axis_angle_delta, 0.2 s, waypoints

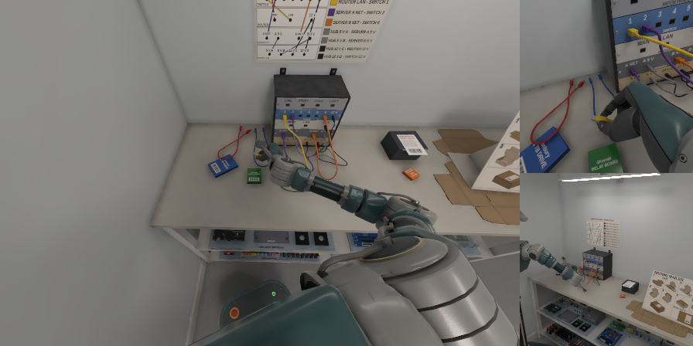R 571 -211 67, 59 41 -70, 60 -80 4, 0, tips 14 37 124, 16 55 126, 6 45 63, -10 43 56, -22 41 51. Base. Camera 119 -31 632, 53 -21 -82, -37 -93 0

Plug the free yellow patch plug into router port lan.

position: -1.1 -0.4 1.3; rotation: 0.02 -0.22 -0.97 9.7; thumb: 0.5 3.2 -1.6; index: 0.7 -3.3 -1.9; middle: 0.0 0.0 0.0; ring: 0.0 0.0 -0.1; little: 0.0 0.0 0.0
base: 0.0 0.0 0.0
